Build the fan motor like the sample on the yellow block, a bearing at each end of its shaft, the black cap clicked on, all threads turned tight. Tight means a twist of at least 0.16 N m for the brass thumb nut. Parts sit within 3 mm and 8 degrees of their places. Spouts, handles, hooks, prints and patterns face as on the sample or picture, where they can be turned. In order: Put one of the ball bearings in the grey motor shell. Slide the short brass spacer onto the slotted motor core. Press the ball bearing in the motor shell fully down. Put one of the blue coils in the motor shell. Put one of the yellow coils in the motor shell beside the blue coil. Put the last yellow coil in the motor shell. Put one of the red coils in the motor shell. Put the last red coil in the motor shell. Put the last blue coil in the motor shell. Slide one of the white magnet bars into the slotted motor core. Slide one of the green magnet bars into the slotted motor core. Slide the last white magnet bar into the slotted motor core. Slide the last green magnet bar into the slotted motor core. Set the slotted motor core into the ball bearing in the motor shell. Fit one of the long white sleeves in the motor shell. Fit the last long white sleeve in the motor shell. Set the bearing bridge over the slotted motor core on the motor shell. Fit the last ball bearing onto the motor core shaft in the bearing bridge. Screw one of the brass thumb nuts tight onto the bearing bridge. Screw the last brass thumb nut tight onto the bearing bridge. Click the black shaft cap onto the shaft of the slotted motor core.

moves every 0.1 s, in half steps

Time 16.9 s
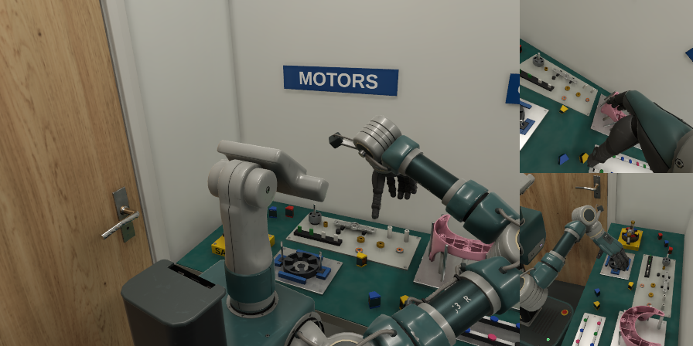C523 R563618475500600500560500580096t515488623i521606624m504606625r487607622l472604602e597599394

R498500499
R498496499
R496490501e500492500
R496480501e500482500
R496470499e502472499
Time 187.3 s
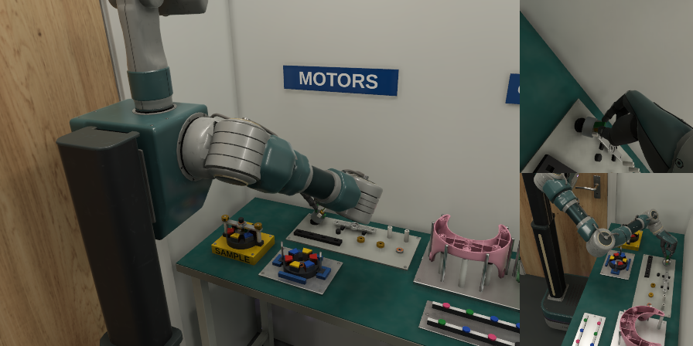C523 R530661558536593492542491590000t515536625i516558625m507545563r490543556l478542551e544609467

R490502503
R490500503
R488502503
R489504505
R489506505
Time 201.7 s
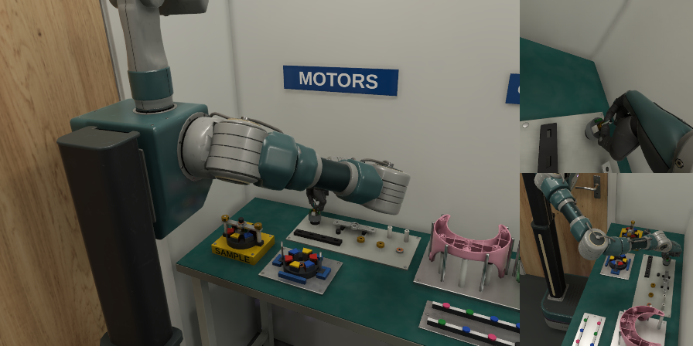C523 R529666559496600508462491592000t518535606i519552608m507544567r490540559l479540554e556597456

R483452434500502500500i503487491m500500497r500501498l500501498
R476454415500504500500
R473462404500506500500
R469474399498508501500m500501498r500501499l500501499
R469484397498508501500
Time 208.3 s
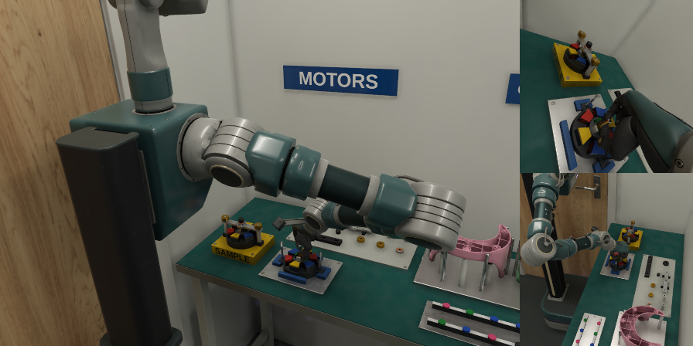C523 R514665499496600508476492597002t518533606i519555608m507545563r490542556l478542551e563587407

R498454499t500497500
R496456499t500501500i499505500m500499505r500499502l501498502
R496472499m500498507r500499506l500499503
R498490499m500498508r500499505l501498506
Rm499500506
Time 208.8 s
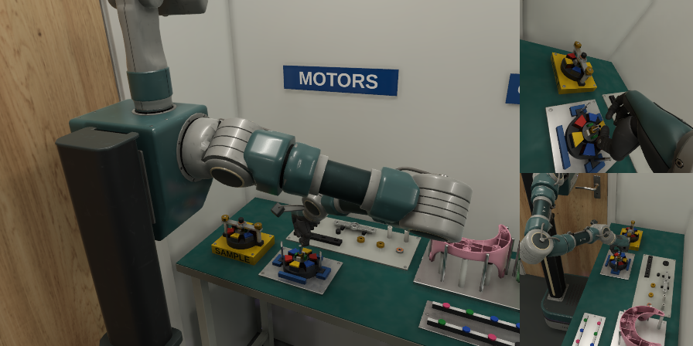C523 R514656499497600508476492597005t518532606i518561608m507543569r490540561l478540554e563582406

Rm499501504r500500502l500500503
Rm500500502r500500502l500500502
Rm500500502r500500502l500500502
R498500501r500500502
Rr500500502
Rr500500502
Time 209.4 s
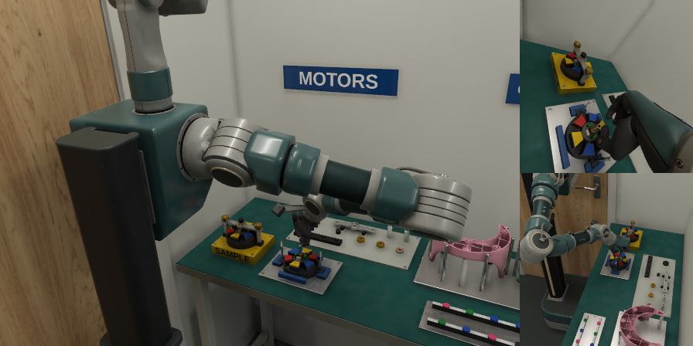C523 R514656499496600507476492597005t518532606i518562608m506543574r490540565l478540559e563582406

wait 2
Rt500499502i500502502m500501501
Rt500493509i499510511m499501512
Rt500480517i500525517m498512533
Rt501465516i504537513m498541547
Rt499467509i504531505m499555539
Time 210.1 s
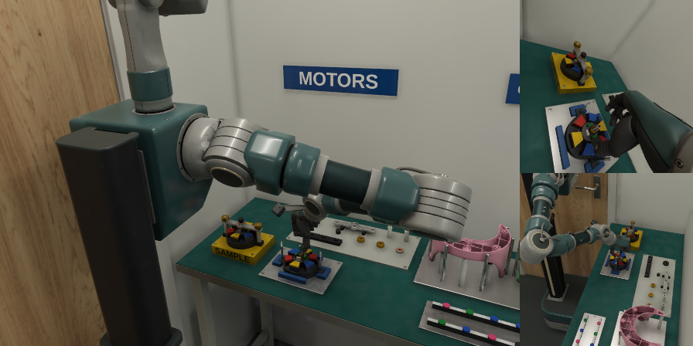C523 R514656499496600508476492597058t518506624i519593626m504565617r490540566l478540559e563582406

Rt498475501i506516500m502549519
Rt497487498i504507498m502529502
Rm502513499
Ri501503499
hold
hold
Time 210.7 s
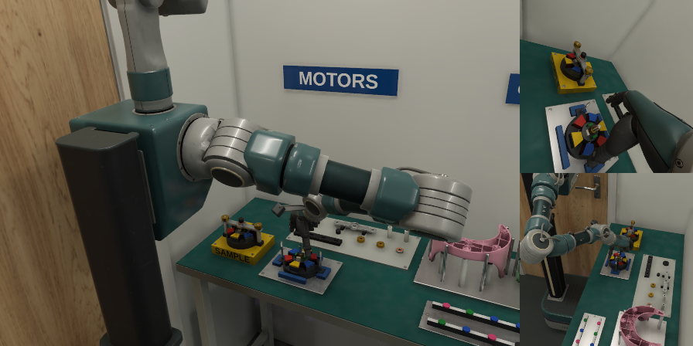C523 R514656499496600508476492597096t515487623i524606624m506607625r490540566l478540559e563582406

hold
hold
R519490509t500510502i500490502m500495500
R542482520500498500500t500515502i500485502m500489500
R568476532t500515501i500485501m500488500
R582476538500496500500t500511500i500489500m500488500
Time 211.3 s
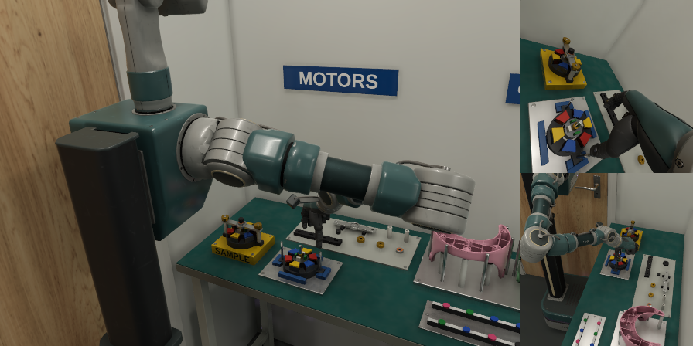C523 R525653504496600507475492596076t516502625i524591626m506596625r490540566l478540559e564579406

R592478544499494498500t500509500i500490500m500488500
R595484545499494498500t499512500i500489500m500488500
R597490545499494498500t500512500i500489500m500488500
R597496545499494498500t500510500i500489500m500488500
R597502545499494498500t500509500i500488500m500488500
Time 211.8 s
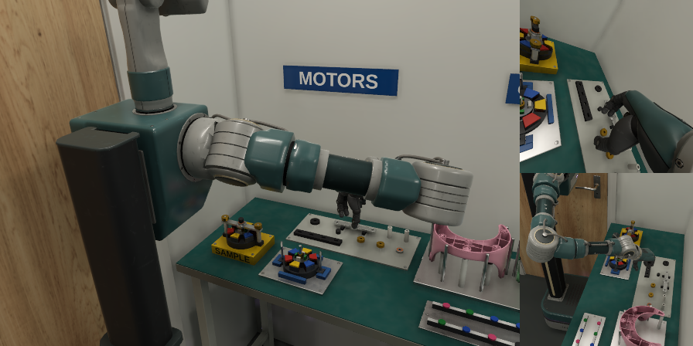C523 R552651516497600506469494595043t515518625i524574626m506577626r490540566l478540559e566578412

R595508545499494498500t500509500i500494500m500488500
R592520544499494498500t500508500i500494500m500495500e501526558
R590532543t500504500m500495500
R582538536499496498500t500502499i500496499m500498499
R570540531t501510497i499493498m500493498r500500498l501500499
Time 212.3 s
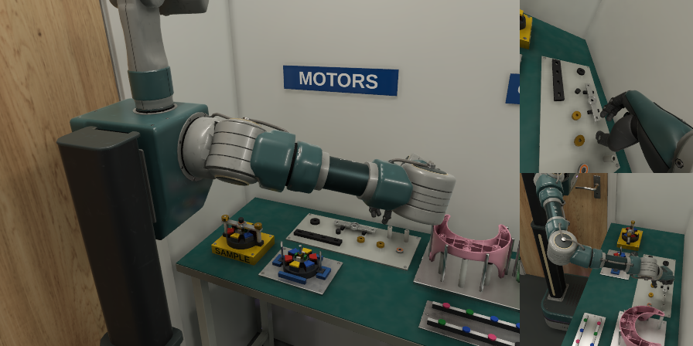C523 R576659527497600505465495593025t515526624i524566625m506567625r490540566l478540559e565586427

R556532525499498498500t500501500i500499500m500499500r500500501l500499501
R540524518i500502501r500500501
R521512509i500503501r500500501
hold
R499498498
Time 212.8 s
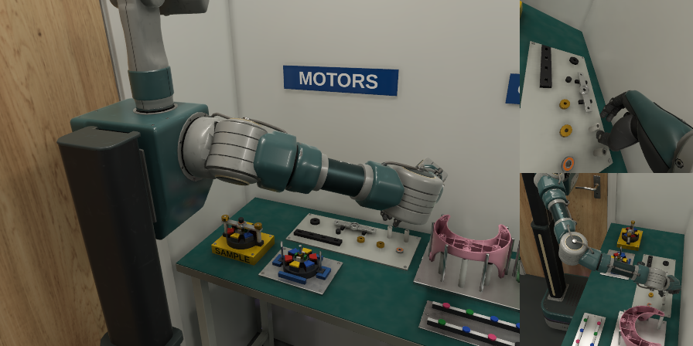C523 R583663531497600504464495593024t515527625i523566626m506566625r490540566l478539560e563591437

hold
hold
R496498501
hold
R496496499
hold
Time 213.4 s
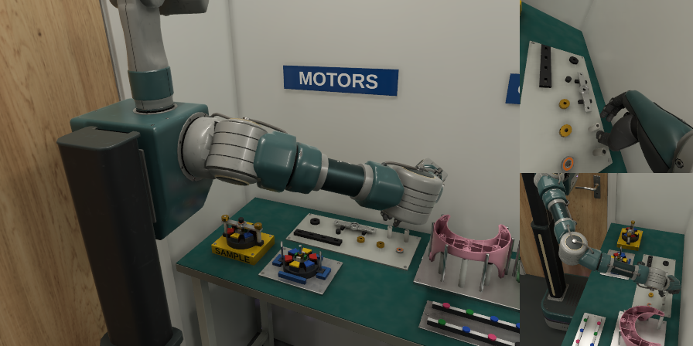C523 R583663531497600504464495593024t515527625i523566626m506566625r490540566l478539560e563591437

hold
hold
R494508502
R492518502499498498500
R494524500
R498522499
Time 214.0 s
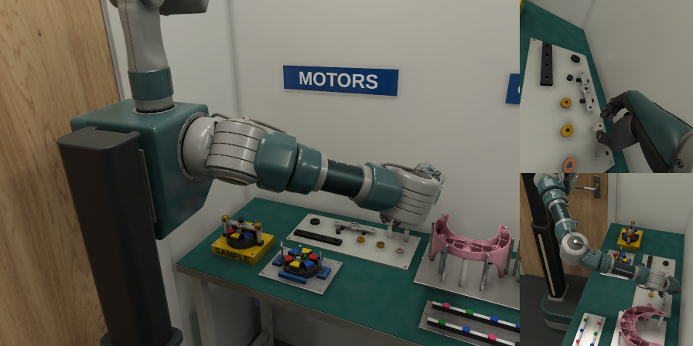C523 R583667531498600504463496593024t515527625i523566626m506566625r490540566l478539560e562593438

R496518499
R496512499
R498506499
hold
hold
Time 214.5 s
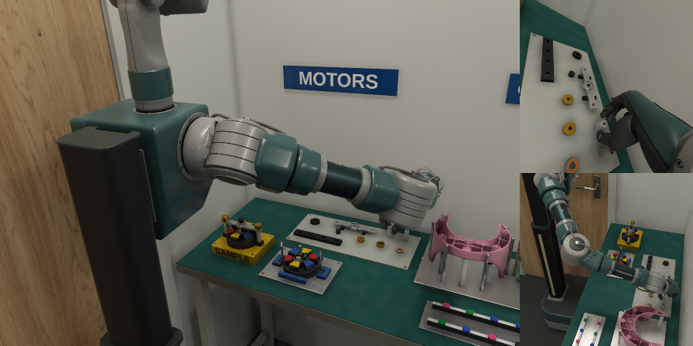C523 R583670531498600504463496593024t515527625i523566626m506566625r490540566l478539560e561595439

hold
hold
hold
R497498497
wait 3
Rt500507500i500494500m500495500
hold
Ri500494500m500495500
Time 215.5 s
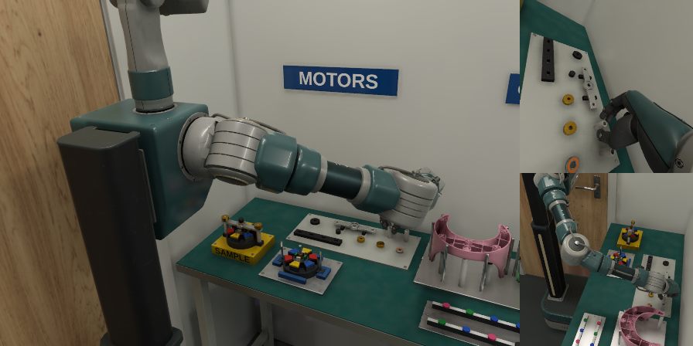C523 R583670531498600504463496593016t515531625i523562626m506563625r490540566l478539560e562595439

Rt500506500i500494500m500495500
Rt500505500i500494500m500495500
Rt500505500i500494500m500495500
Rt500501499i500499499m500494499
Rt501506498i499497499m500498499l501501499
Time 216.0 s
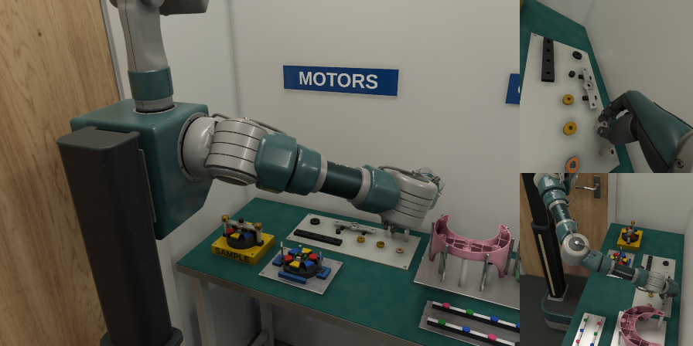C523 R583670531498600504463496593006t515535625i524556626m506557626r490540566l478539560e562595439

Rt501511496i499496498m500497498r500500498l501501498
Rr500500497l501500497
R498490499t500509497i499495498r500500497l501500497
R498474499r500500497
R487458491r500500497l500500498
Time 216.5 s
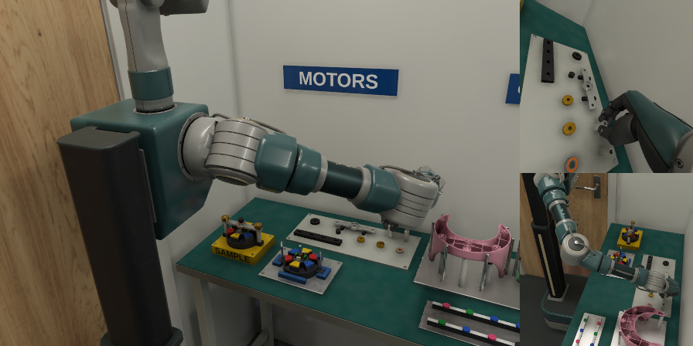C523 R583668531498600504463496593004t515537624i524556626m507557625r490540563l479539556e562594438

R470450479r500500497l500500498e516468459
R452446465500496500500e519458447
R439440458500494500500r500500497l500501498e514458436
R431444452500494500500e509462433
R424452448501494502500t500509497i499494498m499496498l500501498e505460434
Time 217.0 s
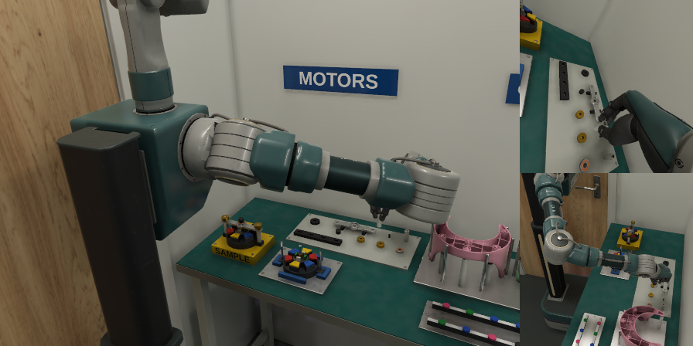C523 R571654522499600504460496592004t515537624i524556626m507557625r490540559l479540553e566583423

R419464443501492502500t500511497i499493498m499495498r500501498l500501498e501466440
R416478441498492501500
R414490440498492501500m500495498
R414496440501492502500r500501499l500501499
R414498440501492502500t501511496
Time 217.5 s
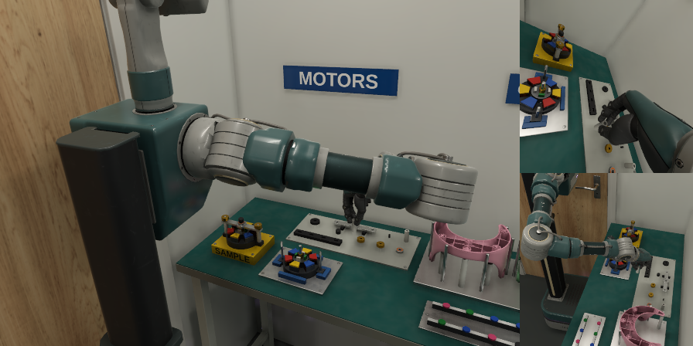C523 R549648507498600504454495589003t515538624i524555626m506557625r490541557l478541551e565574407

R414500440500492500500
R419500443500492500500r499502499
R427502449t500509497i498495498m500496498
R439504458498496501500t500510497i498494498m500495498
R453508469t500507498i499496498m500496498
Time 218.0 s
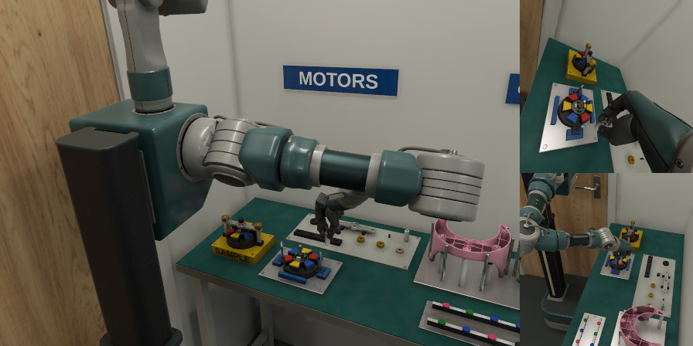C523 R530648492498600504449495586003t515538624i524555626m506557625r490543556l478542551e563569398

R468508480
hold
hold
hold
hold
hold
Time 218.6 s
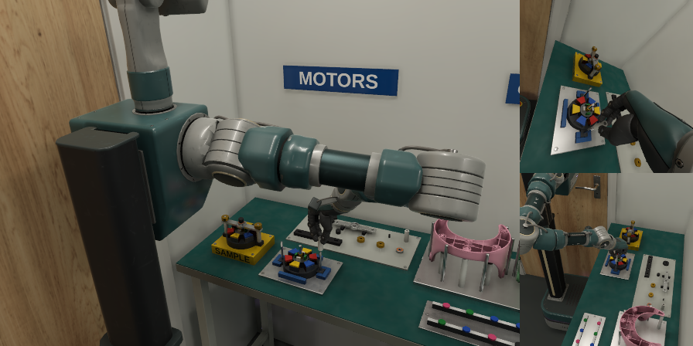C523 R526649490497600504449495586004t515537624i524555625m506557625r490543556l478542551e563568397

R496500501
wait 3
R496502499
R496506501498500499500
R496508501495500497500
R496508501
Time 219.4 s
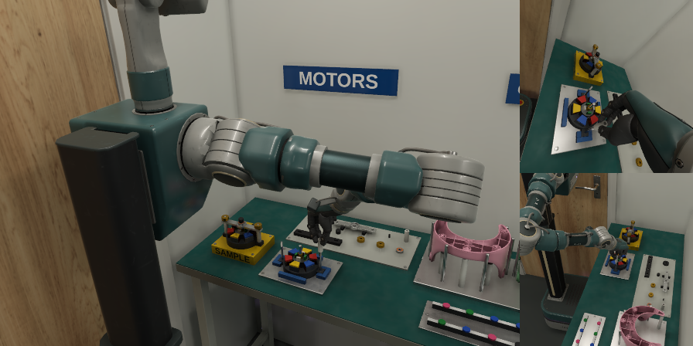C523 R526651490499600502449498586004t515537624i524555625m506557625r490543556l478542551e563569398

R496510499
R495510497
R498510499
R498510499
R496512499
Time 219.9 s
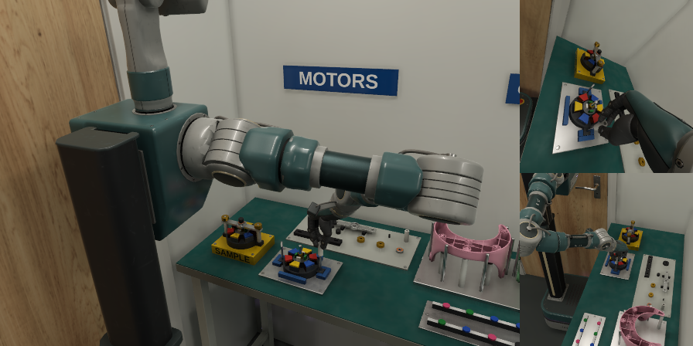C523 R526654490499600502449498586004t515537624i524555625m506557625r490543556l478542551e563571399

R496510499
R496510501
R496510501
R496512499
R498510499
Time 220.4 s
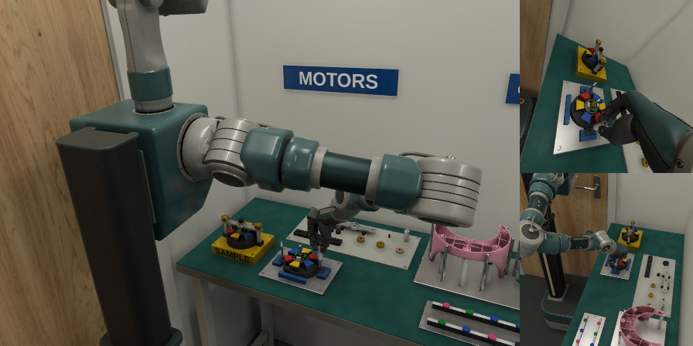C523 R526657490499600502449498586004t515537624i524555625m506557625r490543556l478542551e563572400

R498510499
R496510499
R496510499
R496510501
R498510501
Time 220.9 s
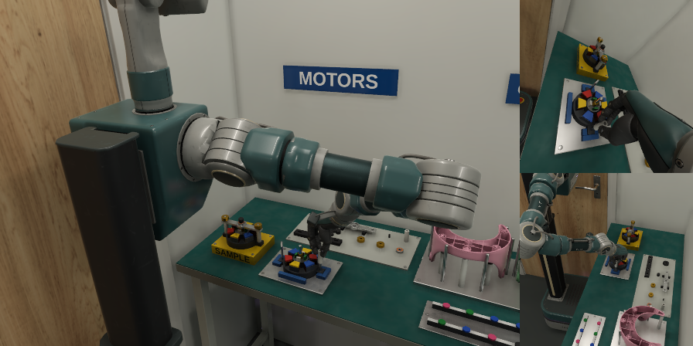C523 R526660490498600502449498586004t515537624i524555625m506557625r490543556l478542551e564574401

R498510501
R496510499
R496510499
R498512499
R498512501
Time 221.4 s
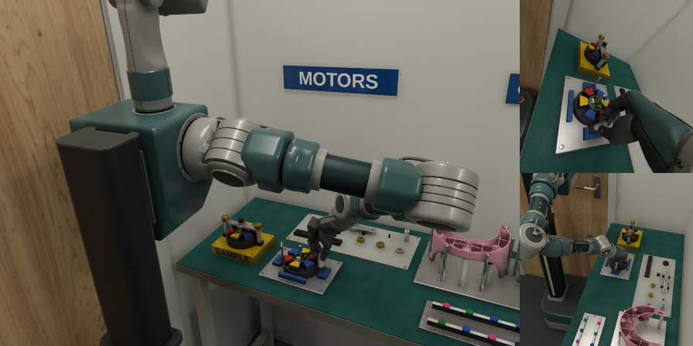C523 R526663490499600502449498586004t515537624i524555625m506557625r490543556l478542551e564575402

R496510501
R496510499t501509498m500497499r500500501
R496510499
R496510501
R496508501
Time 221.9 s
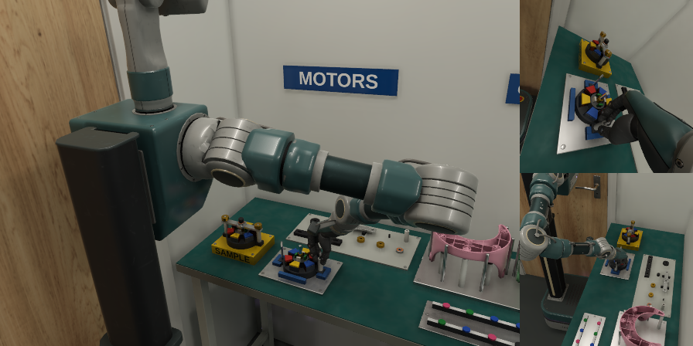C523 R526666490498600502449498586004t515537625i524555625m506557625r490543557l478542551e564577403

hold
Rt501510496m500497498
Rt501511496i498495499m500496498r500500499
Rt501512495i498494498
R498500499t500506498i499497499m500498499
R498496499t500500501i501500499m500500501r500500501
R498494499t500499501i501501500m500501501
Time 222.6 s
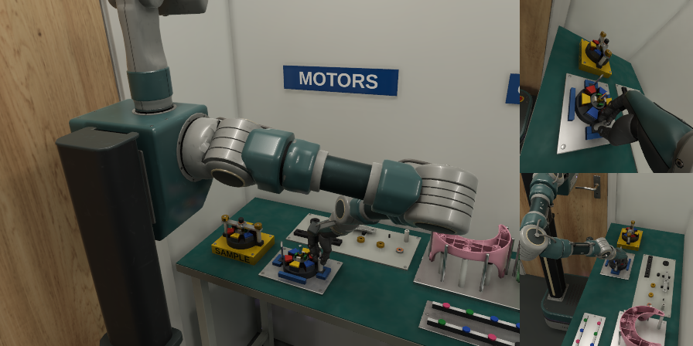C523 R526665490499600502449498586006t515536625i524556625m507557625r490543556l478542551e564577403

R498492499t500498500i500502500m500502500
R496482499t500498499i500502500m500502499
R496462499t500497499i500503499m500503499
R498444501t500492500i500508500m500509500r500498502l500499503
R505434503500502500500i499508500m500507500r500498504
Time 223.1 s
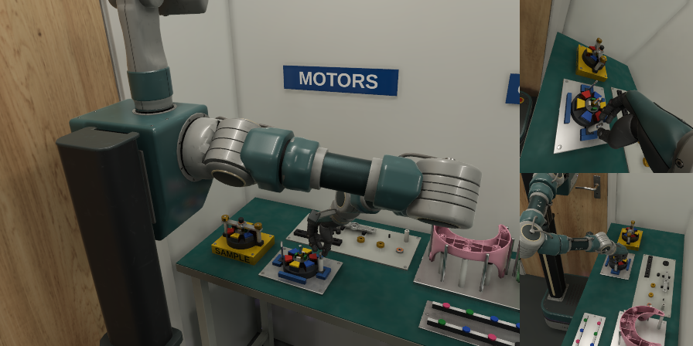C523 R527656490499600502449498586017t515530625i524562625m507564625r490542558l478541552e563573400

R524444514501508498500t500495500r500499503l501498506
R555466529503516497500m500501500r500499506l500499503
R577486540503522495500l500500503
R584494546504524493500r500499505l500500502
R584498546504526493500r500500502
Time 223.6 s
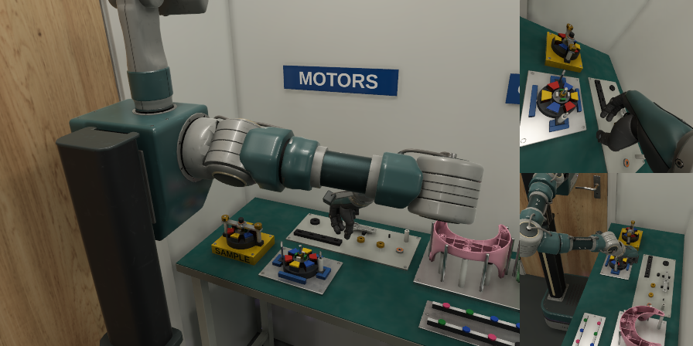C523 R545650499503600504464497593024t515527624i523566625m507566625r490540565l478540557e564571400

R586498545504528493500
R586498545504530491500l501500501e507510525
R584498546503530489500
R584502546503530489500
R584510544502530491500l500499501
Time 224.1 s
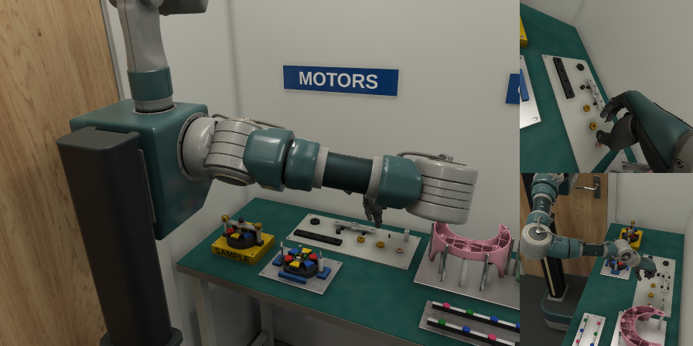C523 R569651512512599505491497599024t515527624i523566625m507566625r490540566l479540559e565575407

R582520543502528491500
R577532542501526489500
R570538539502522491500
R563538533500518492500
R552532526500514494500
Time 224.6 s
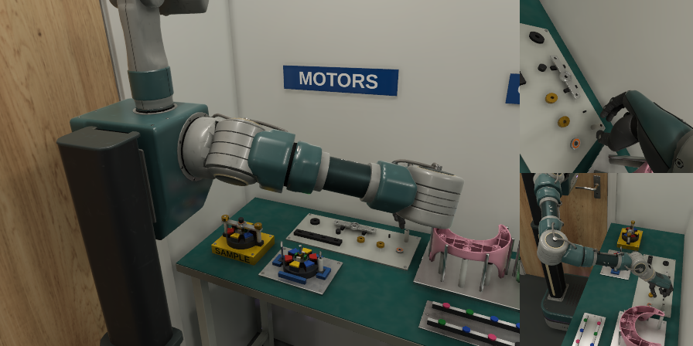C523 R589660522519598501511496599024t515527624i523566625m507566625r490540566l478539559e565584420

R539526521501510496500
R524516514
R510506506501502498500
hold
hold
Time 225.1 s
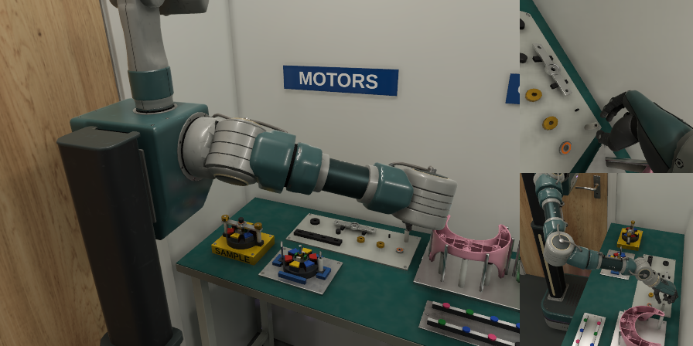C523 R594663525521598502514495599024t515527624i523566625m507566625r490540566l478539559e565587424

hold
hold
R494508502
R494520502498500499500
R494524502
R496524499
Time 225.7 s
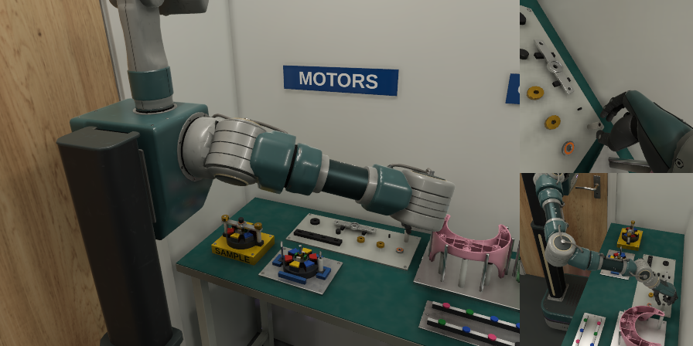C523 R593666525521598501514496599024t515527624i523566625m507566625r490540566l478539559e564589426

R496518499
R497512497
R498506499
R496504499
hold
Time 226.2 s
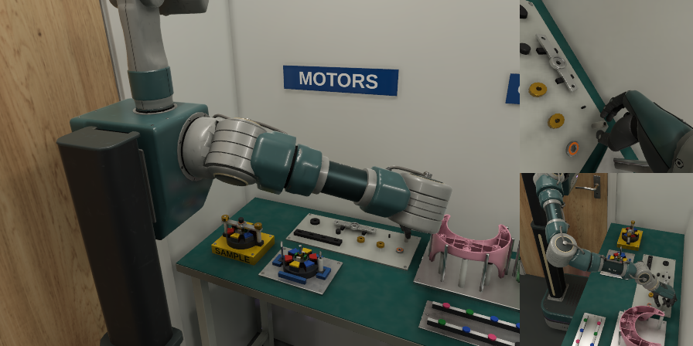C523 R593670525521598501514496599024t515527624i523566625m507566625r490540566l478539559e564591427

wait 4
R498496499
hold
hold
hold
Rt500505500i500496500m500496500
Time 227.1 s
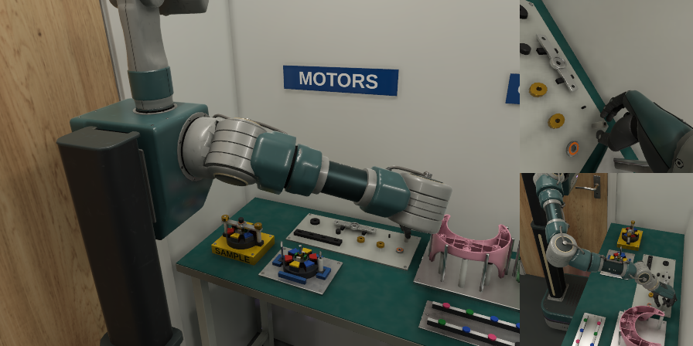C523 R593670525521598501514496599024t515527624i523566625m507566625r490540566l478539559e564591427

hold
Rt500505500m500496500
Rt500505500i500496500m500496500
Rt500505500i500496500m500496500
Ri500496500m500496500
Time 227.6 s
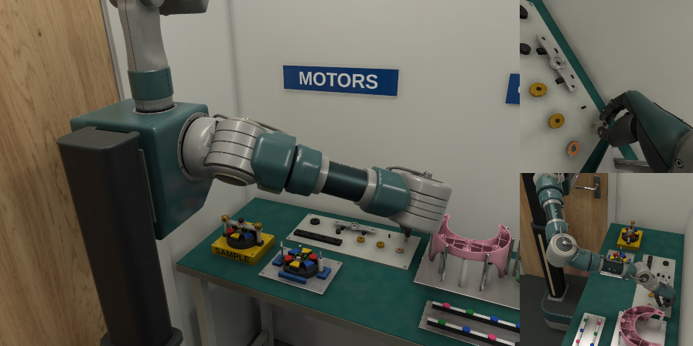C523 R593670525521598501514496599009t515535625i524559625m507560625r490540566l478539559e564591427

Rt500505500i500496500m500496500
Rt500503500i500496500m500496500
Rt500500499i500497500m499500500
Rt500505498i500499499m500499499
Rt501510496i499498498m500497498r500500498l501501498
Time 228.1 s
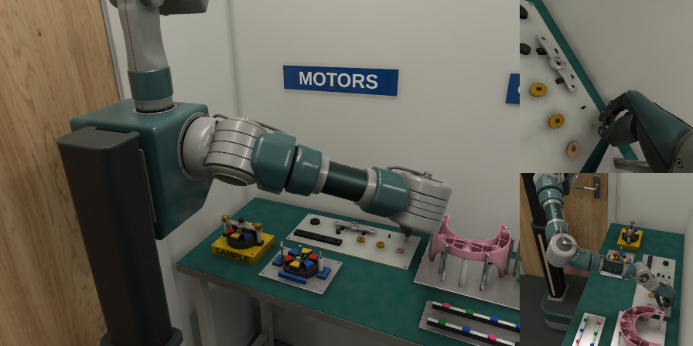C523 R593670525521598501514496599006t515536624i524557625m506558625r490540566l478539559e564591427

Rt501513496i499496498m500495498r500500497
R496490499l501501497
R496474499t501510497r500500497
R484458496i499494498r500500497l500500498
R462454489500502500500l500500498
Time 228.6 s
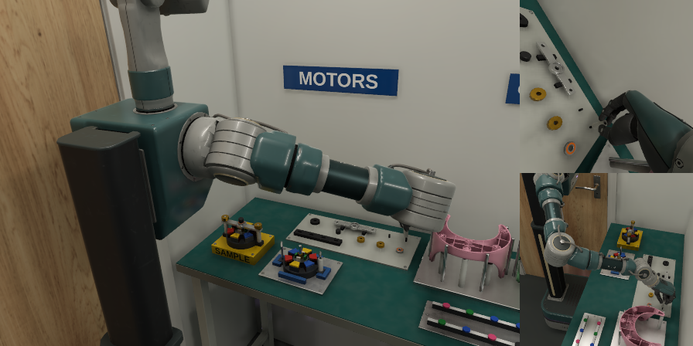C523 R591664525521598501514496599004t516539624i524557625m506558625r490540561l479540556e564589425

R436452486r500500497l500500498e506474469
R419452482
R410452480r500501497l500501498
R406454479
R401460478
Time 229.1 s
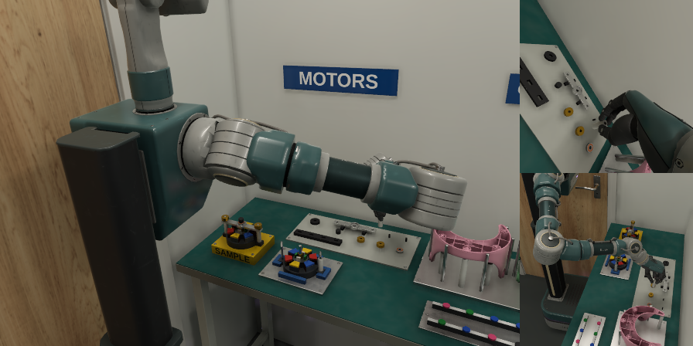C523 R570651520522598501515496599004t516539624i524557625m506558625r490541558l478541553e565583416

R399470477r500501498l500501498
R397482478
R397492478
R395496478r499502499
R395498478
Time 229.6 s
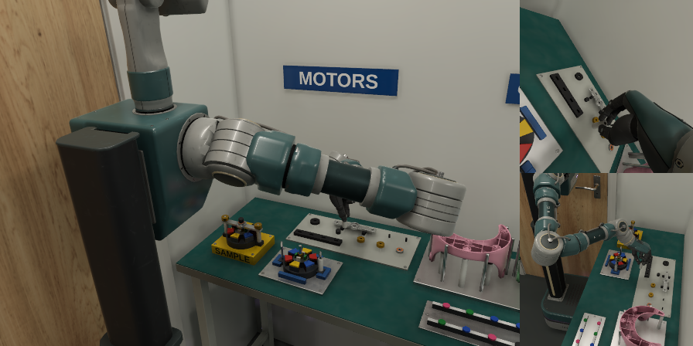C523 R543648514522598501516495599004t516539624i524557625m506558625r490542556l478542551e565585415

R395498478
R395500478500502500500e493534529
R395500478
R395502478
R401504478498500501500
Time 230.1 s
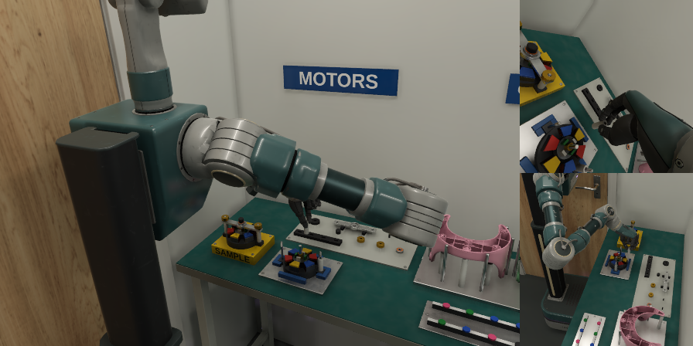C523 R515648508521598502517495598004t516539624i524557625m506558625r490543556l478542551e562596424

R412502480
R428504484
R443506488
R461506492
hold
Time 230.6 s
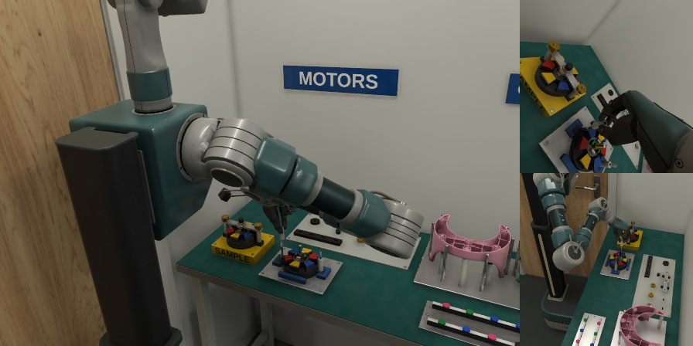C523 R501649505521598501517495598004t516539624i524557625m506558625r490543556l478542551e555608433

hold
R498500499
R498500499
R498502499501500504500
R501506496504500507500
R502508493504500509500
